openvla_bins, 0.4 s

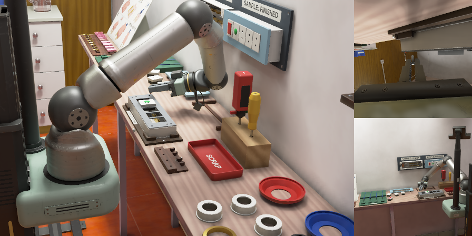R -83 -101 1573, -95 13 28, -21 39 -90, 8. Base. Camera 619, 3 -92 -40

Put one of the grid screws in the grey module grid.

126 130 133 128 122 132 0 128 128 128
